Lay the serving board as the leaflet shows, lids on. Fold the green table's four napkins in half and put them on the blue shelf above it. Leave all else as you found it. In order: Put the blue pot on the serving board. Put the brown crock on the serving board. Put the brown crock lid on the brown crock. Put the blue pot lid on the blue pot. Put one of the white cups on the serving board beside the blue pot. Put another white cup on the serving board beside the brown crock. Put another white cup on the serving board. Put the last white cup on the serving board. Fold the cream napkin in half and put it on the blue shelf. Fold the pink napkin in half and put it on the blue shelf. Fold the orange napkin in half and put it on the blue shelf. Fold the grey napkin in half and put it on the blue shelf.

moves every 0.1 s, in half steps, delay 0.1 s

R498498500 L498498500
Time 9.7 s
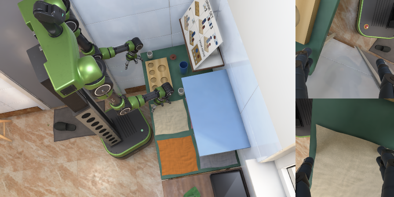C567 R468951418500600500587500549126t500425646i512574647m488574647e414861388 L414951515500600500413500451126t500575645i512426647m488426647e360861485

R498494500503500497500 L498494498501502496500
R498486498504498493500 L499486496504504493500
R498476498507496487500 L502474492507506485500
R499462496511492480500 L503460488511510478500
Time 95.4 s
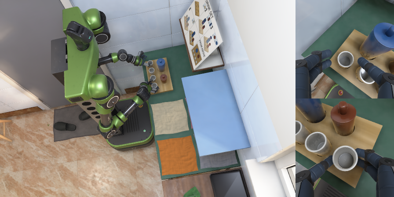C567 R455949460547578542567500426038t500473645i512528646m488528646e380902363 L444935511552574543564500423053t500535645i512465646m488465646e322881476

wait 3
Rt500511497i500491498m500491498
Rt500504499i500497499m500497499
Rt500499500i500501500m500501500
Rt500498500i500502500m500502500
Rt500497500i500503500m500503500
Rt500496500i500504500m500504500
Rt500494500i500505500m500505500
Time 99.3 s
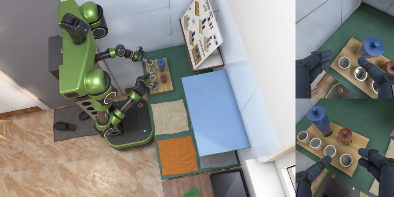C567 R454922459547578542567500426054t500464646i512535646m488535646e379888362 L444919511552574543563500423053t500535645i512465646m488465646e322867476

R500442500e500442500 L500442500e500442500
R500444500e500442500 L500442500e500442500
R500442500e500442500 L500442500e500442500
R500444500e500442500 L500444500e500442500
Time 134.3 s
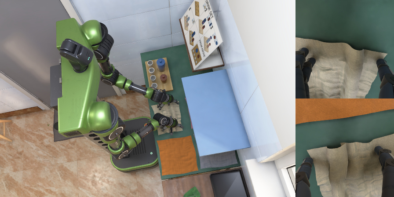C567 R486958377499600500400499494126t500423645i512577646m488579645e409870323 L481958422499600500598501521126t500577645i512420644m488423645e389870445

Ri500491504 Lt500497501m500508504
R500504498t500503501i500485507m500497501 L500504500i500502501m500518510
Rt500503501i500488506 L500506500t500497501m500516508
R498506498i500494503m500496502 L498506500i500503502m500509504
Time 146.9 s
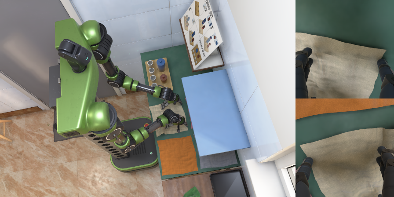C567 R496956381485599499401485494126t500424645i512574647m488574646e420871333 L488955421485599496596516522126t500577644i512426647m488426647e401871441

Lt500501500
R504504501t500496498 Lt500501500
hold
Rt500495498
Rt500498499i500499500m500499500 Lt500501500i500501500m500501500
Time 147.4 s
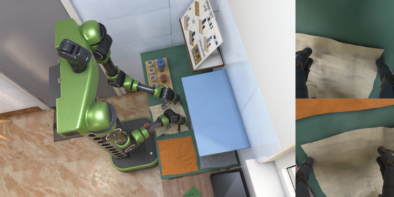C567 R497956381485599499401485494126t500425645i512574647m488574646e421871333 L489955422485599496596515522126t500574646i512426647m488426647e401871441

R502502500t500499500 L500502500t500500499
R502498500t500502500i500498500m500497500 L500498500t500498500i500502500m500502500
R502492500t500505502i500497501m500496501 L500492500t500496501i500503501m500503501
R500486500t500514504i500491503m500490503 L500486500t500486504i500511503m500511503
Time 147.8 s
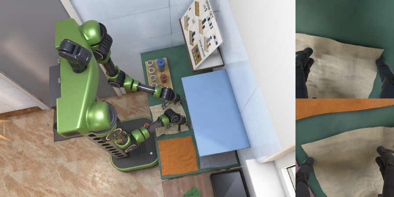C567 R497955381485599499401485494126t500426645i512572647m488571647e421871333 L489955422485599496596516522126t500574645i512428647m488428647e401871441

R496480499t500523505i500484504m500484504 L496482499t500477505i500517504m500517504
R491480496500498498500t500501499i500498499m500497499 L490480498500500498500t500473505i500520504m500520504
R485484495501498496500t500495496 L484482497501500496500t500508497i500494497m500494497
R479490491501496494500t500493496i500502497m500504497 L479488495501500494500t500511495i500493496m500493496
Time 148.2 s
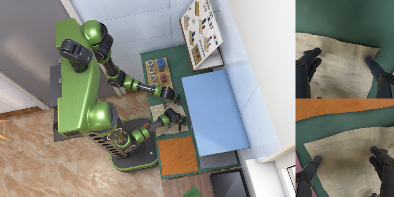C567 R497953381484599499401484494105t500439649i512563649m488561649e421871333 L489953422484599496596516522088t500550651i512445651m488445651e401871441

R476496489500496492500i500500498m500499498 L475494494502498492500m500492496
R474498488500496490500t500504499i500496499m500497499 L470500495502498490500t500501497i500501498m500501498
R472502488500496490500t500504500i500496500m500495500 L470502495502498490500t500497499i500503499m500503499
R472502488500494490500t500507500i500493500m500494500 L468502495502498490500t500493500i500506500m500506500
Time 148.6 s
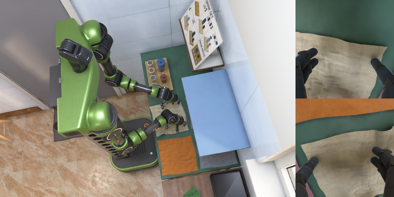C567 R494952379488599499401488492108t500437645i512563647m488561646e416871330 L485952421488599497597512523108t500563645i512438647m488438647e396871443

R472504488502494490500i500495500m500494500 L468502495502498490500
R472502488502494490500t500507500i500494500m500495500 L468502495502498490500t500495500i500507500m500507500
R472502488502496490500i500495500m500494500 L468504495502498490500t500495500i500505500m500505500
R474504490500496490500t500505500i500495500m500494500 L470506495502498490500t500495500i500504500m500504500
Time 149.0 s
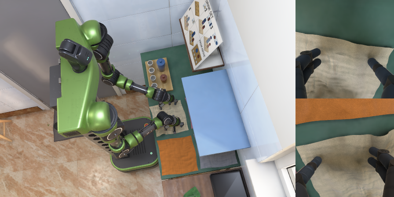C567 R490953377493600500401493489094t500444645i512556647m488555646e411870326 L481952420493600498597507524095t500556645i512444647m488444647e391870445

R475508490500496492500t500505500i500495500m500494500 L474508496502498490500t500495500i500505500m500505500
R481512492499496494500t500505500i500495500 L478514497t500495500i500505500m500505500
R487518493501498496500t500502500i500498500 L486518499i500505500m500505500
R493522496t500510500i500493500m500492500 L492522498t500493500i500505500m500505500
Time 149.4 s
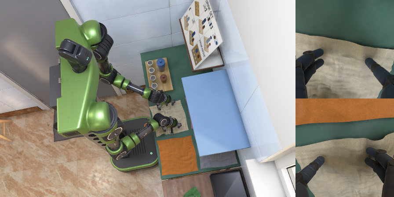C567 R486954376498600500401498487083t500450645i512550647m488549646e407869322 L477954420498600499597502525084t500550645i512450647m488450647e386869447

R496520499t500502500i500499500m500498500 L496520499t500499500i500501500m500501500
R498518500t500499500i500499500m500501500 L498516500
Rt500496500 L498510500
hold
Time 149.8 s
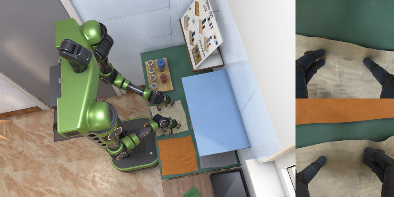C567 R486957376498600500401498487078t500452646i512548647m488546646e407869322 L477957419498600499597502525079t500548645i512452647m488452647e387869447

hold
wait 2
R498502502 L500504500
R498506502 L500506500
R498508500 L498508500
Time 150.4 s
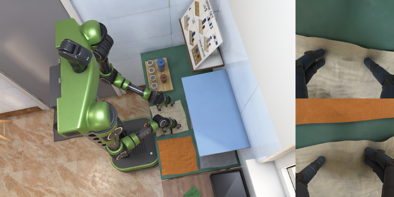C567 R486958376498600500401498487080t500451646i512548647m488548646e407869322 L477957419498600499597502525080t500548645i512452647m488452647e387869447

R498510500 L498510500
R498510500 Lt500502500
L498508500
R498508500 L498506500
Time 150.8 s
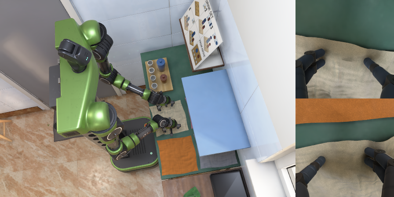C567 R486958376499600500401499487080t500451645i512548646m488548646e408869323 L477958419499600499597501525079t500548645i512452647m488452647e387869447

hold
R498506500 Lt500502501
hold
L498508500
Rt500502500i500498500m500498500 Lt500500501i500502500m500502500
Rt500505500i500496500m500496500 L498506500t500495500i500504500m500504500
Rt500511500i500492500m500492500 Lt500489499i500508500m500508500
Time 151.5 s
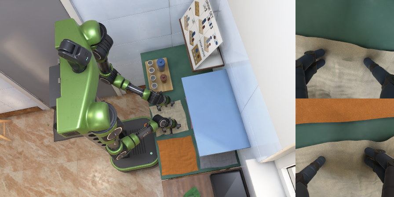C567 R486958376499600500401499487080t500451645i512548646m488548646e408870323 L477958419500600500597501525079t500548646i512452647m488452647e387869447

Rt500515499i500488500m500489500 Lt500483498i500513499m500512499
R498508500t500516499i500487500m500489500 L498508500t500482498i500513499m500512499
Rt500514499i500487500m500489500 Lt500485498i500512499m500511499
R498506498t500508500 L496506501t500491500i500508500m500508500
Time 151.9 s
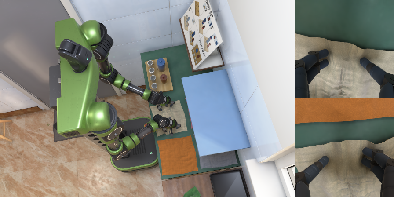C567 R486958376499600500401499487064t500461645i512543646m488541646e408870323 L477958419499600499597501525059t500538644i512462646m488462646e387870447

Rt500504500i500491500 L496506501m500505500
Ri500492500
Rt500499500i500495500m500498500 L498508502t500500501i500500501m500500501
Rt500494501i500499500m500503500 L496508501t500506501i500494501m500494501
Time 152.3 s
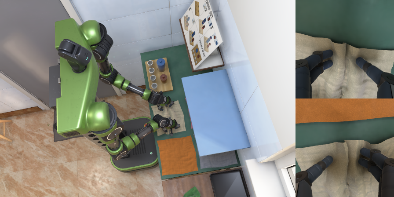C567 R486958376498600500401498487053t500467645i512539647m488535646e408870323 L477958419499600499597501525046t500531644i512468646m488469646e387870447

Rt500491501i500502500m500506500 Lt500511501i500491501m500490501
Rt500490501i500503500m500507500 Lt500512501i500490500m500490500
Rt500489501m500507500 Lt500514501i500489500m500489500
Rt500489500i500503500m500505500 Lt500514501i500490500m500491500
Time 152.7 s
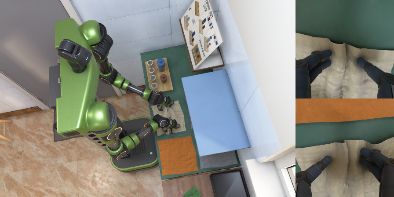C567 R486958376499600500401499487058t500464645i512540646m488539646e408870323 L477958419499600499597501525053t500534645i512464646m488464646e387870447

Rt500490500i500503500m500504500 Lt500515501i500492500m500493500
Rt500491500i500504500 L500506502t500515501
Ri500504501 Lt500515500
R498508498t500499501i500501501m500500501 Lt500510500i500501500m500501500
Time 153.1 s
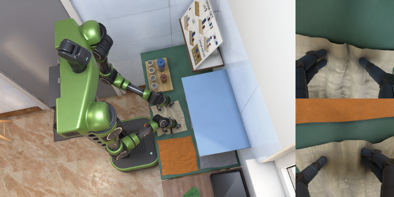C567 R486958376499600500401499487070t500454645i512541646m488542646e408870323 L476958419499600499597501525067t500539645i512455646m488455646e387869447

Rt500506500i500495500m500495500 L502508502t500498500
Rt500518498i500488499m500487499 Lt500486499i500509500m500509500
Rt500528495i500480497m500480497 Lt500476496i500516499m500516499
Rt500529494i500477496m500478496 Lt500470493i500522498m500522498
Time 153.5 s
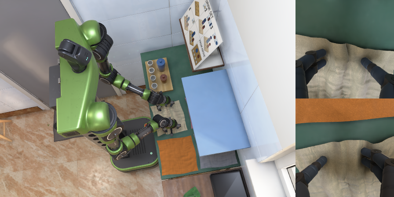C567 R486958376499600500401499487066t500457645i512540646m488540646e408870323 L477958419499600499597501525069t500541645i512455646m488455646e387869447

R498506498i500478497m500483497 Lt500475493i500521497m500521497
Rt500507499i500484498m500491499 Lt500489498i500515498m500517498
R502502500t500498502i500495500m500499501 Lt500501502i500505500m500509499
Rt500487504i500507502m500510503 Lt500515506i500494502m500499501
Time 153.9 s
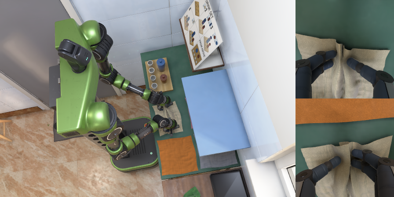C567 R485959376498600500401498487017t500485640i512520644m488518643e408870323 L476958419498600499597502525021t500512638i512477644m488471645e387870447

Rt500481505i500516503m500516503 Lt500523506i500487503m500493502
Rt500482504i500517503m500517503 Lt500521504i500487502m500492502
Rt500483503i500516502m500516502 Lt500519503i500487502m500491502
Rt500485501i500513501m500513501 Lt500517502i500489501m500493501
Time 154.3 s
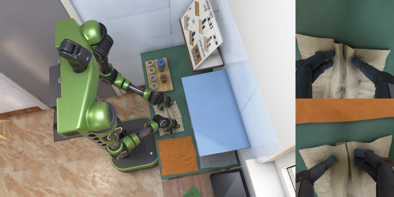C567 R486958376499600500401499487039t500472644i512529646m488529646e408869323 L477958419498600499597502525039t500526644i512471646m488468646e387869447

Rt500486501i500510501m500511501 Lt500516502i500491501m500493501
Rt500488501i500508501 Lt500514501i500492500
Lt500513501
Rt500501500i500500501m500499500 Li500496500
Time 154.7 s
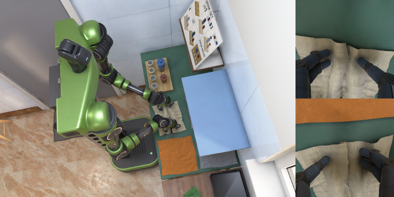C567 R486958376499600500401499487060t500460645i512538646m488538647e408869323 L477958419499600499597501525056t500536645i512462647m488463647e387869447

Rt500512498i500491499m500491499 Lt500508501i500497500m500497500
Rt500522495i500484497m500483497 L500506502t500496500i500504500m500503500
Rt500526493i500480496m500480496 Lt500488498i500510499m500508498
Rt500517496i500481497m500484497 Lt500481496i500516498m500514497
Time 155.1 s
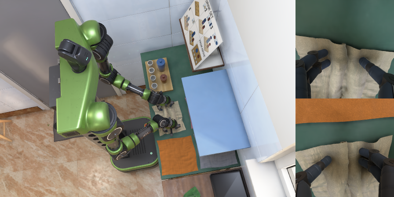C567 R486958376498600500401498487048t500469644i512536646m488533646e408870323 L477958419499600499597501525060t500538645i512458647m488464647e387869447

R502506500t500506500i500487499m500492500 L498508502t500482496
Rt500498503i500494501m500498502 Lt500489498i500509499m500508499
Rt500496503i500497501m500501502 L498506500t500498501m500503501
R500506500t500496503 Lt500502502i500506500
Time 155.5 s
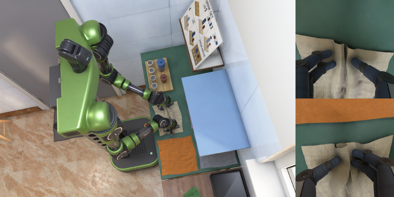C567 R486958376498600500401498487019t500484641i512522644m488518644e408870323 L477958419498600499597502525032t500520642i512467645m488476644e387870447

Rt500497502i500498501 Lt500503502m500499501
Ri500499501m500503501 Lt500503502i500504501m500499501
Rt500494502i500501502m500505502 L502508500t500505502i500503501m500497501
Rt500489502i500507502m500510502 Lt500510502i500500501m500493501
Rt500484502i500511501m500514501 L502508500t500514502i500498501m500490501
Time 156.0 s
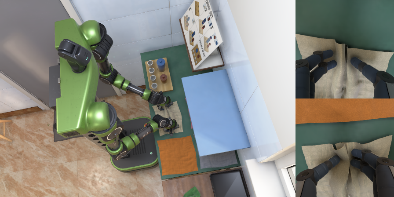C567 R486958376498600500401498487022t500481644i512522645m488519645e408869323 L476958419498600499597502525031t500521643i512469646m488476646e387870447

R500508500t500484502i500512501m500515501 Lt500514502i500497501m500490501
Rt500485501i500513501m500514501 L500506502t500515502m500490501
Rt500486501i500512501m500512501 Lt500515502i500497501m500492501
R498506498t500487501i500511501m500510501 Lt500515502m500493501
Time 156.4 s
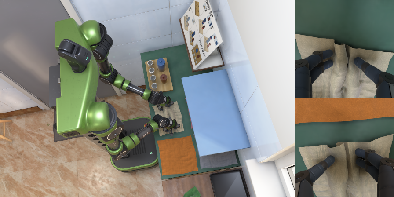C567 R486958376499600500401499487044t500469644i512530646m488531646e408870323 L477958419498600499597502525044t500529644i512468646m488468646e387870447

Rt500489501i500510501m500509501 Lt500514502i500496501
R497508497t500492501i500509501m500508501 Lm500496500
Rt500500501i500501501m500501501 Lt500512501
Rt500509499i500493500m500493500 Lt500511501
